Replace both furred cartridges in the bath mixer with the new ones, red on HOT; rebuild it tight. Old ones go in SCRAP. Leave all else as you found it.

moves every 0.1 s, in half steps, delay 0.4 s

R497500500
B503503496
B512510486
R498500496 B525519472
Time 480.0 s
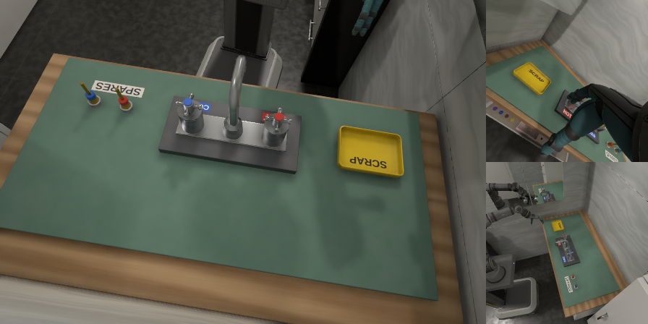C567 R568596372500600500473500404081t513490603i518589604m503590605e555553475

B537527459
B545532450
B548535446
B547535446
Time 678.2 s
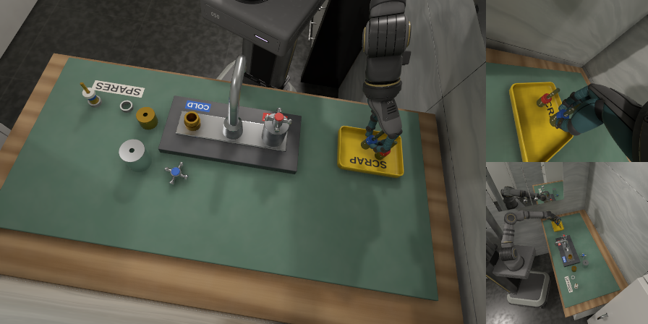C567 R580631320500600500537500407013t513528604i521553606m505555605e564562419

R497538500
R497532500
R497524500
R497514500
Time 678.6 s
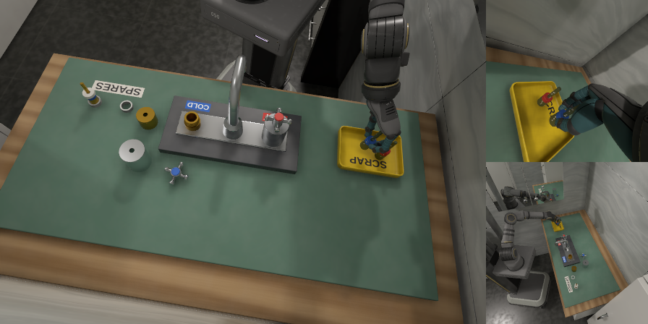C567 R580634320500600500537500407013t513528604i521552606m505555604e564563418

hold
hold
hold
R500500500500498500500t501511496i499494498m500496498
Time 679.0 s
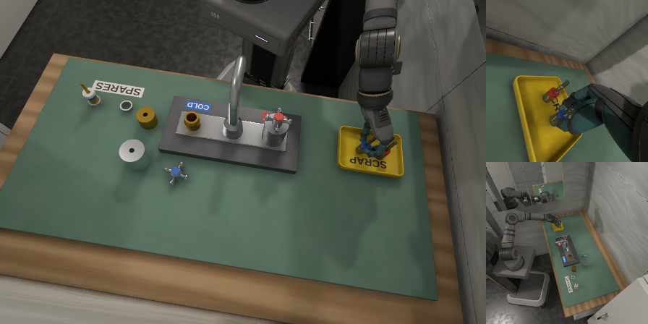C567 R580639320500600500537500407013t513528604i520552606m505555604e565565417

Rt500504499i500498499m500499499
Rt500499500i500501500m500501500
R497498500t500499500i500501500m500501500
R497482500t500498500i499502500m500502500
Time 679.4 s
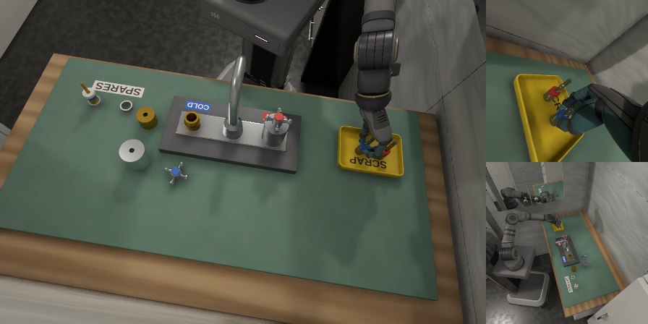C567 R580639320500600500537500407013t513528604i520552606m505554604e565565417

R497460500t500498500i500503500m500503500
R496430499500502500500t500494500i500507500m500506501
R494410498t500490500i500510500m500510501
R472408490500506500500m500507501
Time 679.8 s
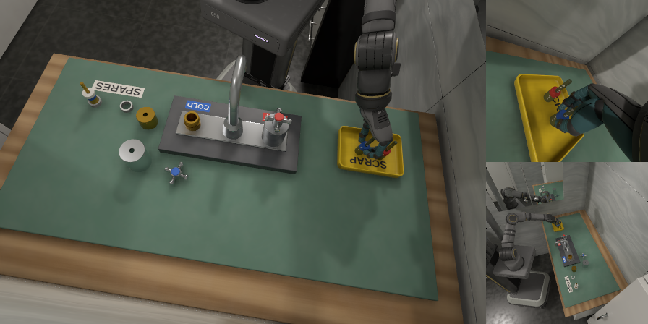C567 R580639320500600500538500408017t513525604i521554606m505556604e564564417

R444422483500510500500m500502500
R402446472500518500500
R367468461500524500500
R339482457500528500500i500499499
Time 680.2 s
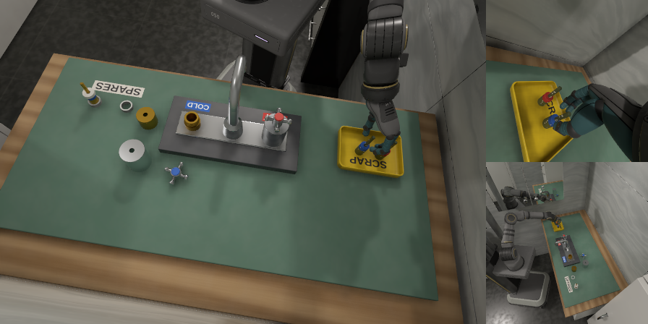C567 R580628320500600500537500407032t513518605i521562606m505564605e563561419

R326488457500530500500
R321488460500530500500
R319488466498532499500
R317488475498532499500
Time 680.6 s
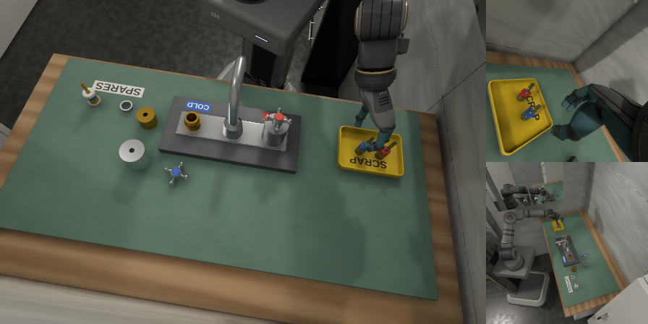C567 R561619314500600500526500403037t513515604i520564606m505564605e559558416

R316490485497532500500
R316492497499532502500
R318496509499532502500
R319502523500532500500
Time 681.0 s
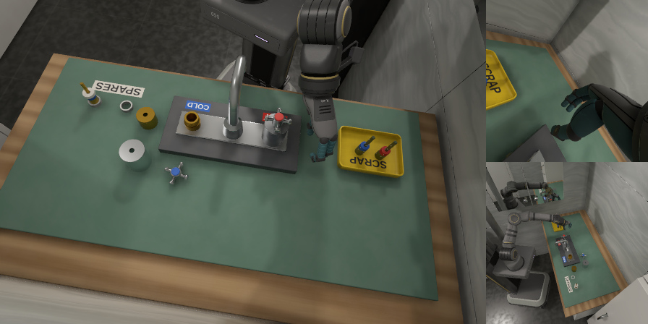C567 R535618309501600499511499401037t513515604i520564605m505564605e551556408

R322506535500532500500
R323510547499532502500
R327512558499532502500
R330514566499532502500
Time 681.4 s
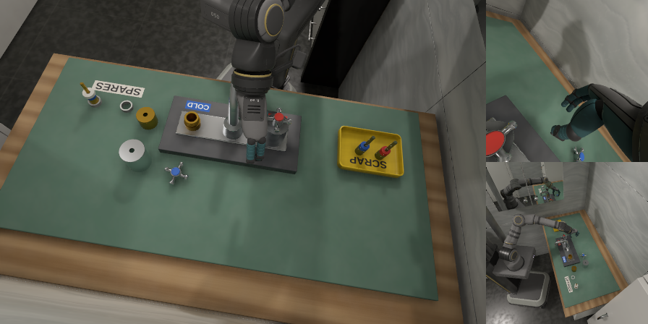C567 R506617308500600499493499400037t513515604i520564605m505564605e542556401

R333516575499532502500
R336516581499532502500
R338516588499530502500
R342516593500530500500
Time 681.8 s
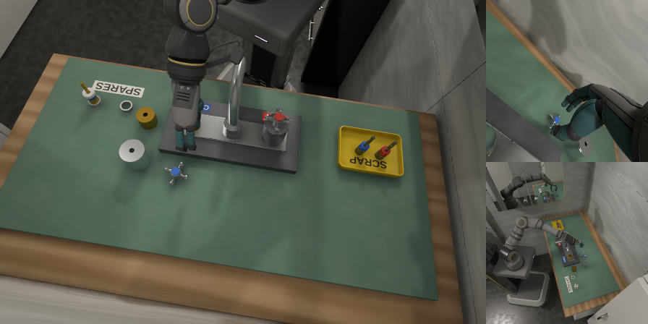C567 R477619316500600498475498403037t513515604i520564605m505564605e533555397

R346516597500532500500
R351516598500532500500
R362514594499530502500
R384512579499524502500
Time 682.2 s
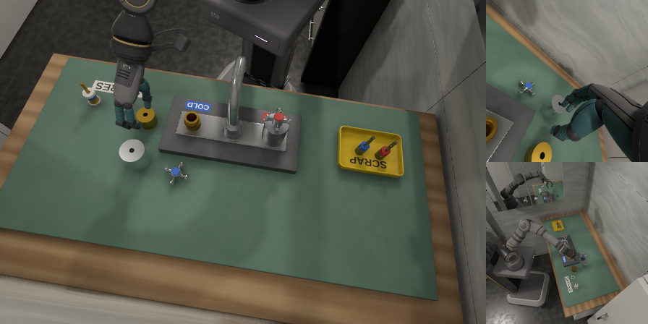C567 R447622331499600497456497410037t513515604i520564605m505564605e522555394

R415508560499518502500
R451506535
hold
R493500505
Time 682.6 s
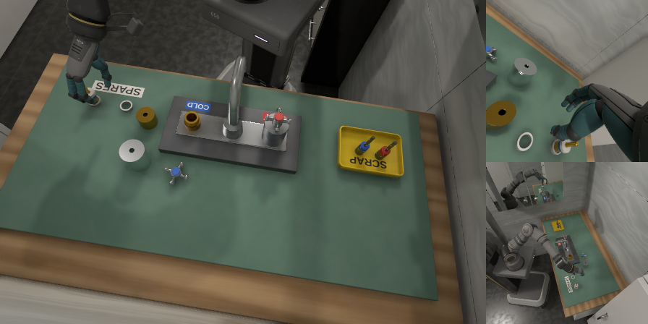C567 R426624344499600497443497418037t513515604i520564605m505564605e509556392

hold
hold
R500516500
R500534500
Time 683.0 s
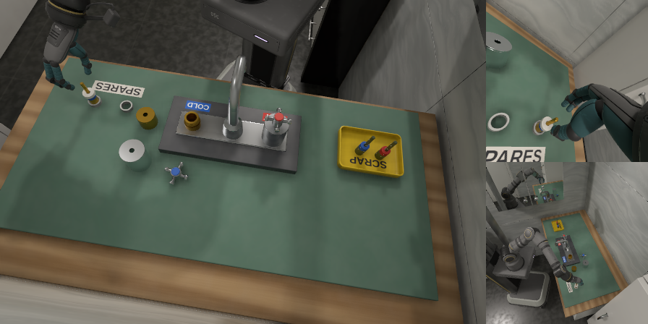C567 R418625350498600497439497421037t513515604i520564605m505564605e506557392

R500554500
R497564500
R499566502
R499558502
R499544502
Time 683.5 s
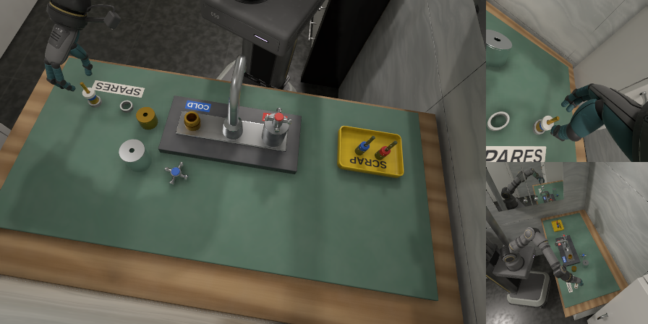C567 R418628350498600497439496421037t513515604i520564605m505564605e505559391

R500530500
hold
hold
hold
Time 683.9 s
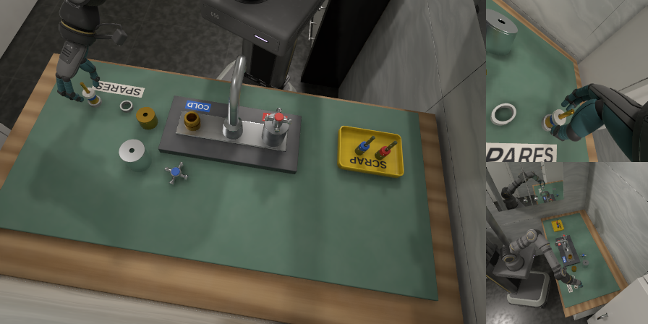C567 R418638350498600497439497421037t513515604i520564605m505564605e503562389

hold
R502500501t500505500i500496500m500495500
hold
R502500501500498500500t500505500i500496500m500495500
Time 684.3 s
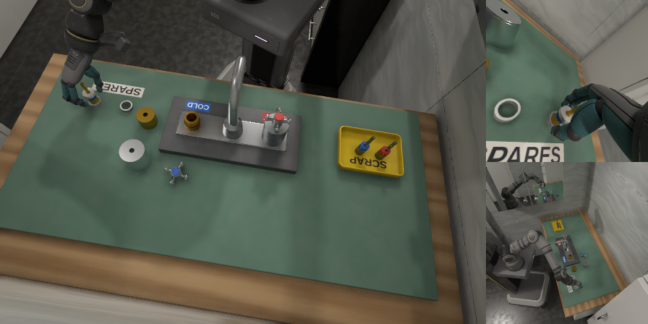C567 R418641350498600497439496421037t513515604i520564605m505564605e503563389

Rt500504500i500496500m500495500
R500500500t500504500m500495500
Rt500504500i500496500m500495500
Rt500504500i500496500m500495500
Rt500504500m500495500
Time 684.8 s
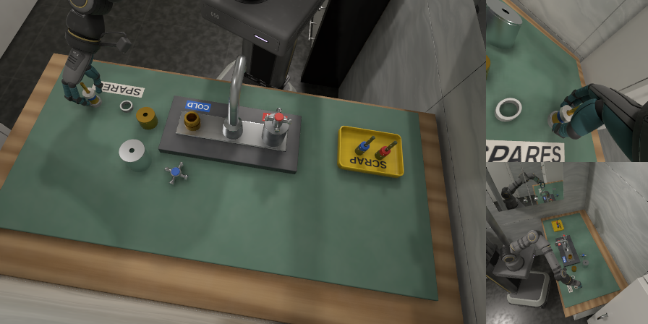C567 R418641350498600497439496421025t513520605i520558605m505557605e503563389

Rt500504500i500496500m501500500
Rt499500500m500501500
Ri500496500
R500496500t500506499i499499500m500496499
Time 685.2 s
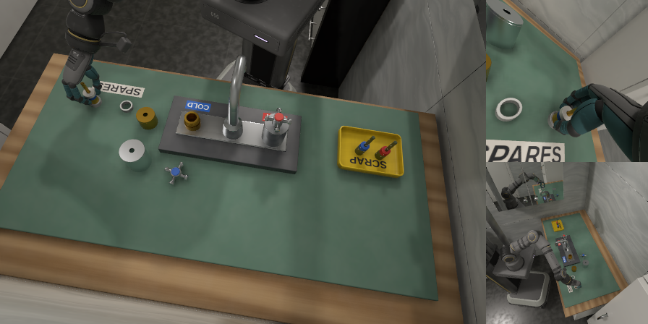C567 R418641350498600497439496421017t513524605i520554605m505553606e503563389

R500480500t501513497i499497499m500493498
R503460500t502515495i499496498m500493497
R510448498500496500500t501513496i499495498
R525446495500488500500t501513496i499494498m499492497
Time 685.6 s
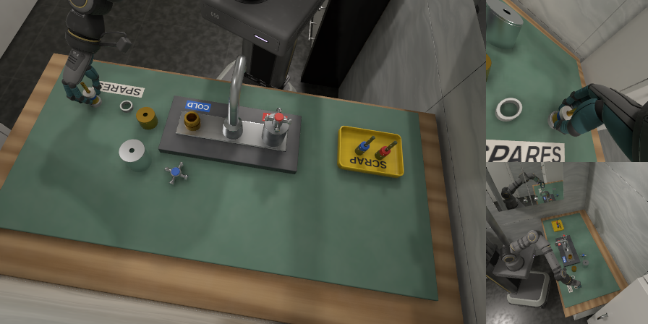C567 R418641350498600497439496421016t513524605i521552605m505554606e503563389

R553454486500472500500t501514496i499493498m499491497
R586462477500456500500t501516495i498492498m499490497
R619466468500438500500t501518494m500490496
R644466460500424500500
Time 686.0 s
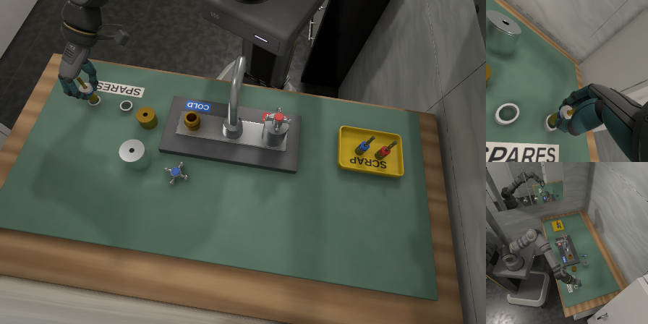C567 R420634350498600497441496419014t513527604i520553605m506553605e505560390

R657464455500416500500i499492497
R662464456501414498500
R655466459501418498500
R644470462501422498500e526476531
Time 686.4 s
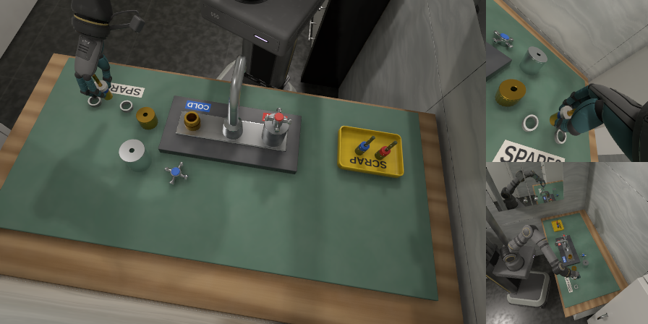C567 R437628345498600497467496406013t513527605i520552605m505553606e512553395

R622484468501434498500e518486520
R600500473500446497500
R577514478498458499500
R562522484498466499500
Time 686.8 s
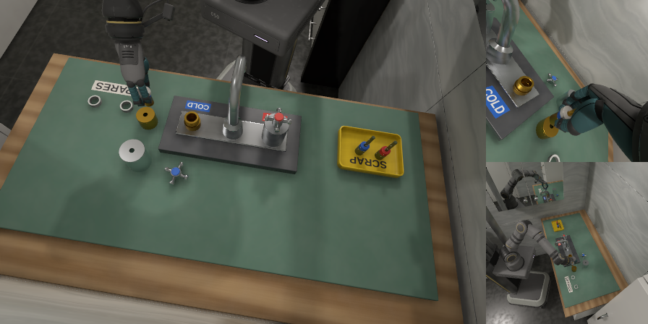C567 R462623338500600497513497401013t513526605i520552605m506553606e519547401

R540518489500478500500
hold
hold
hold
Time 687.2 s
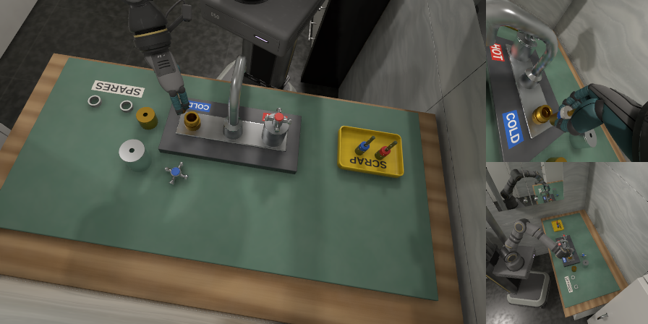C567 R477624334501600497540496408013t513526605i520552605m506553606e521547402

hold
R497502500
R497506500
R497514500
R497520500
R498526499
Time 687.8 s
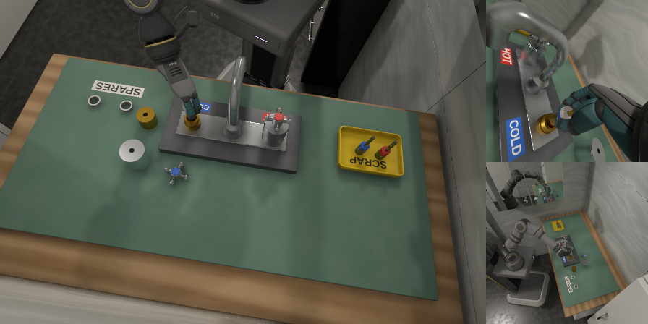C567 R480625333501600497544497410013t513526605i520552605m506553606e521548401

R498528499
R500526500
R499522502
hold
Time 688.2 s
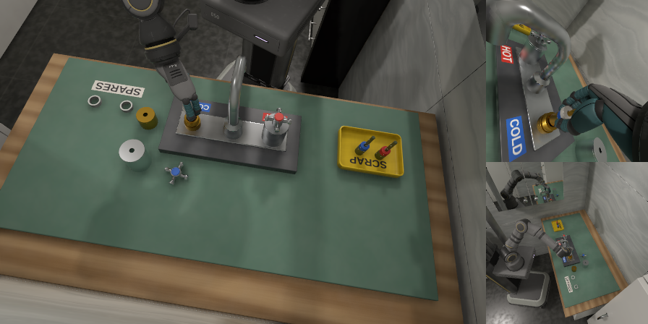C567 R480628333501600497544497410013t513526605i520552605m506553606e521549399

hold
hold
Rt501514496i499495499m499492497
R497506500500498500500t500505499i500498500m500497499
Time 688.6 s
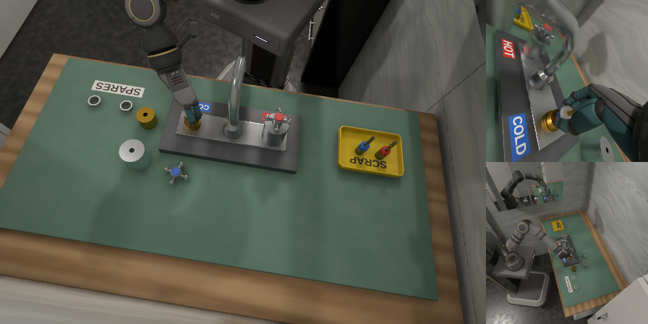C567 R480632333501600497544497410013t513526605i520552605m506553606e520550398

Rt500499500i500501500m500501500
R499502502t500498500
R500488500t500498500i500501500m500502500
R500472500500502500500t500498500i500502500m500503500
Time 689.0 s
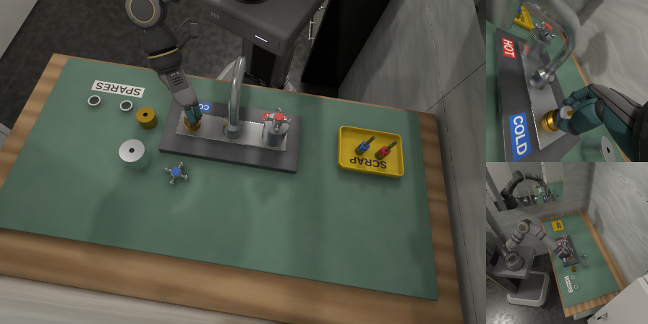C567 R480632333501600497544497410013t513527605i520552605m505553606e520550398

R500458500t500494500i500506500m500506500
R500454500t499492500i500508500m500507500
R500466500t499494500i499506500m500505500
hold
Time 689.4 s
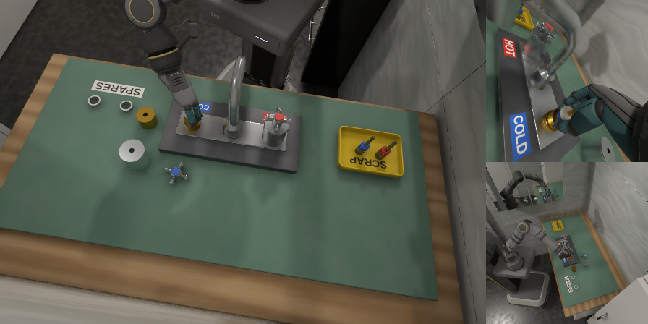C567 R480631333501600497545497411018t513524605i521554605m506556606e521550398

R497492500
hold
hold
hold
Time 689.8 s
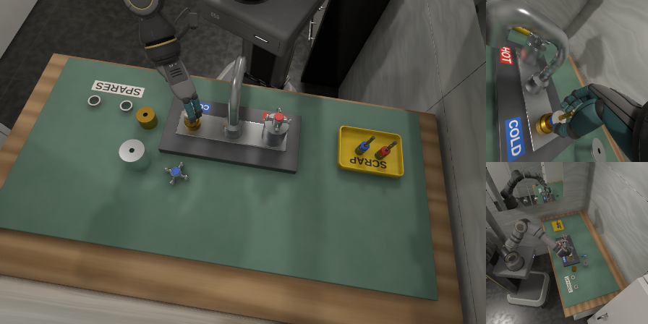C567 R480625333501600497544497410032t513517605i520561605m506562606e521548401

Rt500507500i500495500m500494500
hold
Rt500507500i500495500m500494500
Rt500505500i500495500m500494500
Rt500504500i500495500
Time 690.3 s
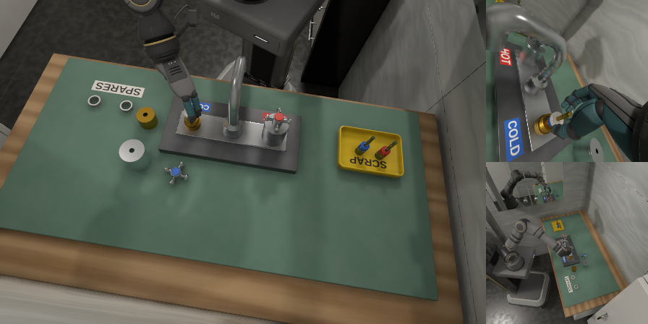C567 R480625333501600497544497410032t513517605i520561605m506562606e521548401

Rt500504499i500498500m500497499
Rt501510497i500496499m500495498
Rt500501500i500499500m500499500
R500502500m500501500
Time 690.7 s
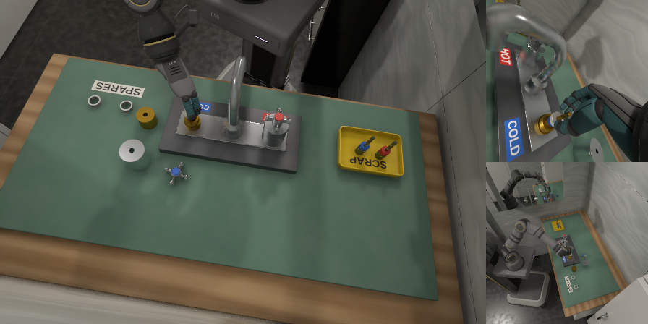C567 R480625333501600497544497410015t513525605i520554605m506553606e521548401

R500508500t499496501
R500514500m500501500
R499518502t500499500
R499520502
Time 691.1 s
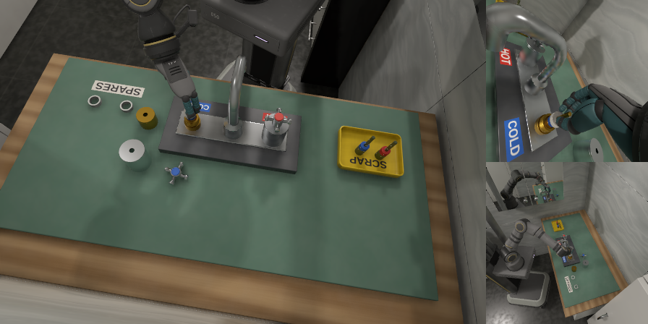C567 R480625333501600497544497410008t513530604i520552605m506550605e521548401

R499518502
R499516502
R499512502
R499508502t500499500m500500501
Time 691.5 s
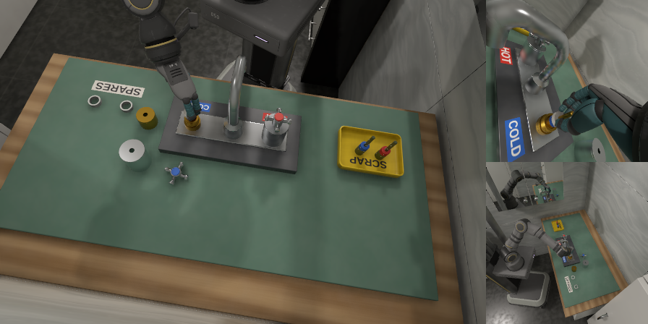C567 R480626333501600497544497410012t513527604i520552605m506552605e521548400

R499500502
R499496502
hold
hold
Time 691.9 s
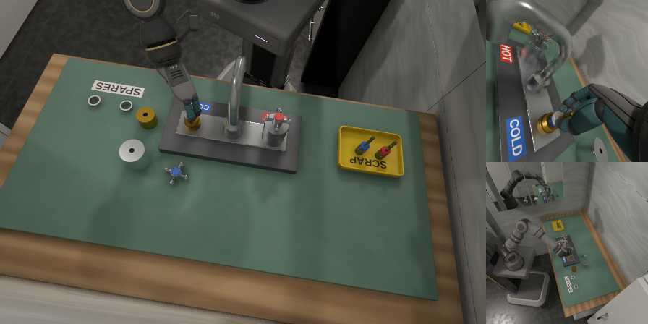C567 R480627333501600496544496410012t513527604i520552605m506552605e521549400

hold
R498496499t500497500i500503500m500503500
R498492499t500491500i500508500m500509500
R498482499t500486500i500514500m500514500
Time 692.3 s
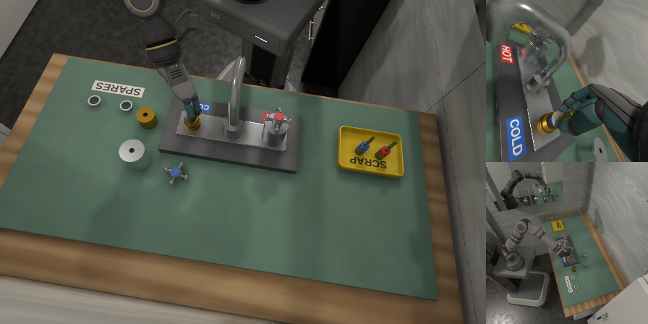C567 R480627333501600497544497410012t513527604i520552605m506552606e521548400

R500472500t500484500i500516500m500516500
R499458502
R499448502
R499452502
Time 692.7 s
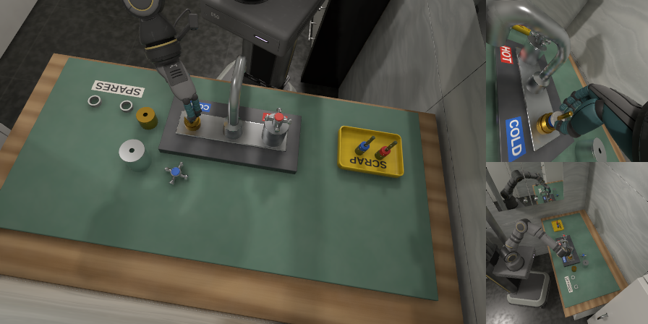C567 R480626333501600497544497410028t512519604i520560605m506560606e521548400

R499464502
R498478499
hold
hold
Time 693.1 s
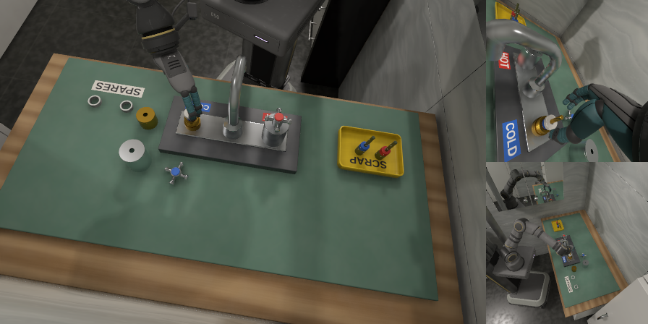C567 R480619333501600497544497410050t512508604i520571605m506571606e522546403

hold
R499500502
hold
R487502503504502501500
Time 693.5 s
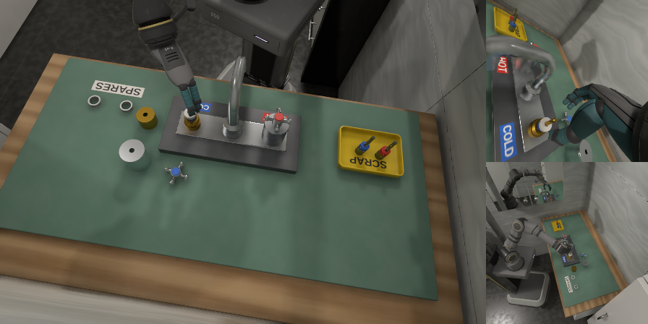C567 R480616333501600497544497410050t512508604i520571605m506571606e522545404

R469502503512506504500
R441516506521510509500
R411536508533516514500
R393560511539520516500
R387578512541520516500
R400580512535518513500
R423568509528514510500
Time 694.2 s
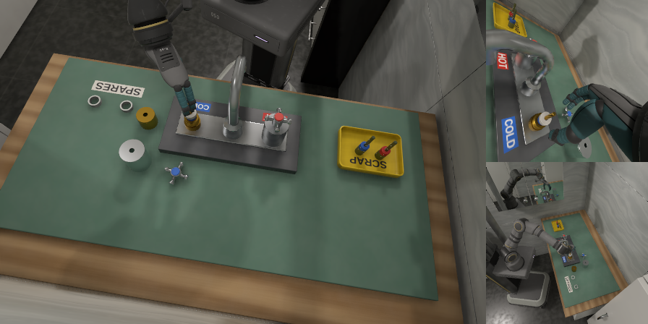C567 R474617334498600504541505409050t512508604i520571605m506571606e520549399

R451546506518510507500
R473524504510504503500
hold
R496502502
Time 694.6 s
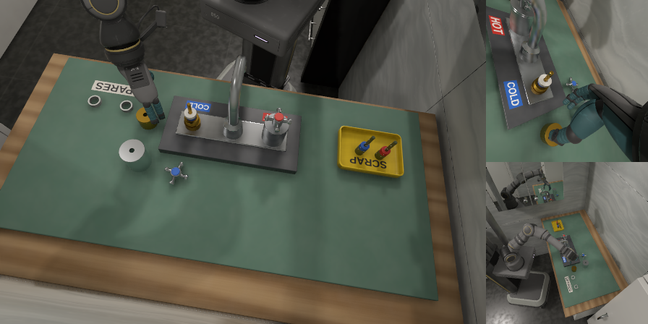C567 R457629336492596527530528409051t512508604i520571605m506571606e513562389

hold
hold
R500514500
R500532500
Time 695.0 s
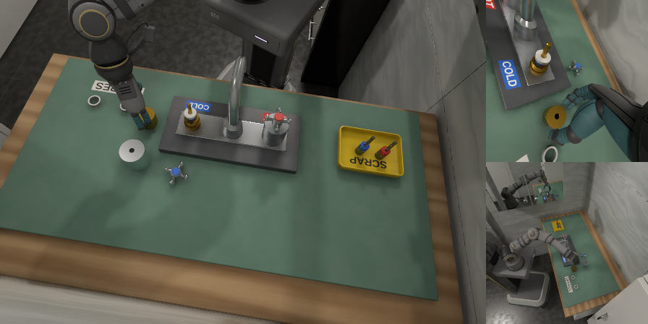C567 R452633337491594533526534410051t512508604i520571605m506571606e510565387

R500546500
R500548500
R499542502
R500530500
R499518502
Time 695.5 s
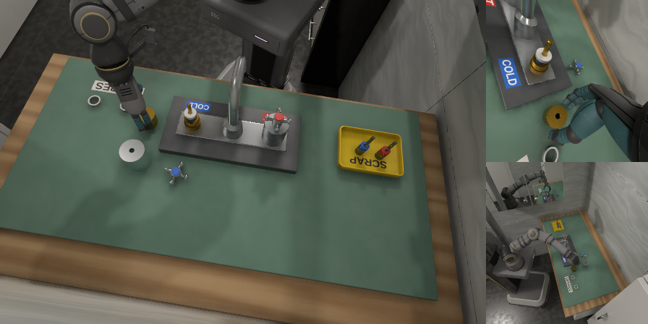C567 R453636337491594533527534410051t512508604i520571605m506571606e510566386

hold
R499502502
hold
hold
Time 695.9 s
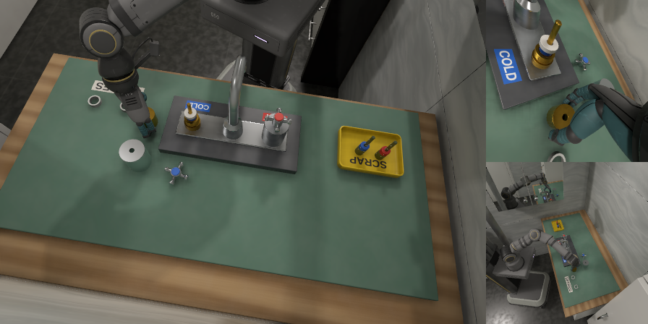C567 R453643337491594533527534410051t512508604i520571605m506571606e510569385

Rt500507500i500495500m500494500
R497504503t500512500i500489500m500489500
Rt500512500i500488500m500488500
Rt501503500i500501500m500500499
Rt501509498i499500499m500498498
Rt501516497i499497499m499495497
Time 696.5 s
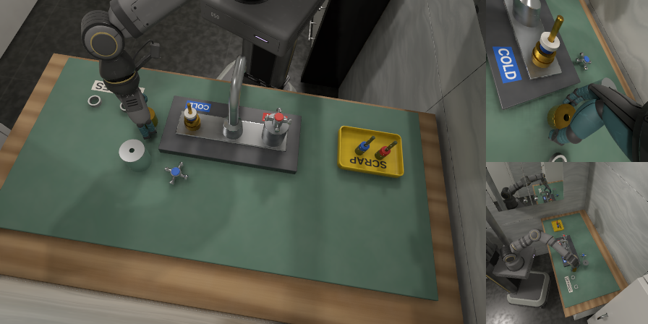C567 R453643337491594533527534410045t512510604i520569605m506568606e510569385

Ri499495499m499493498
R498500499t501516497i499492499m500490498
R498494499500498500500i499491499
R501482498500494500500
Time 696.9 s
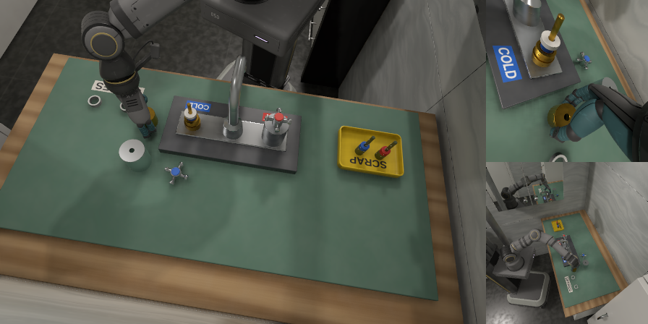C567 R452644337491594533527534410040t513513604i520566605m506566605e510569385

R513458500500474500500
R527432499497446500500
R545412498496414499500
R558400495495390496500
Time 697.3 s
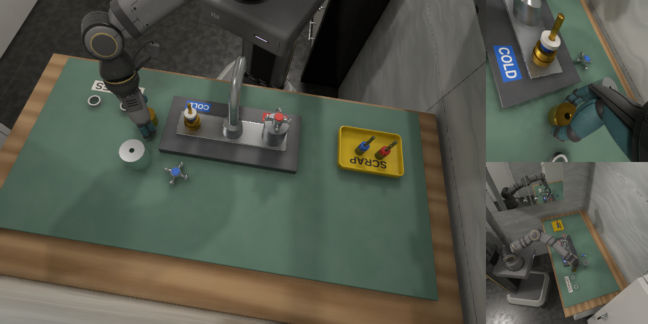C567 R452643337491594533527534410038t513514604i520566605m505566605e510569385

R565398496497374495500
R565402496498368496500
R565416496499366494500e501492506
R565432496499366494500
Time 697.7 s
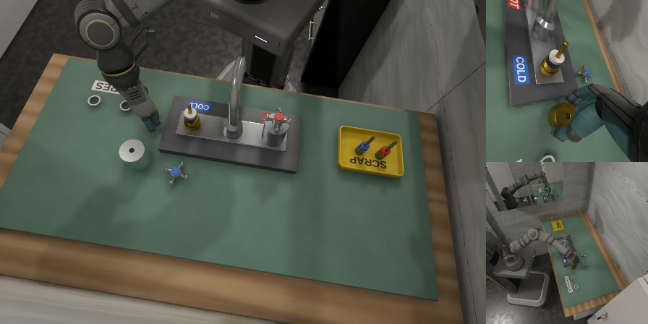C567 R457633336481594527554533422038t513514604i520566605m506566605e511563388

R565456496501366493500
R562476496501370493500
R554494497502384494500
R542506498502406494500
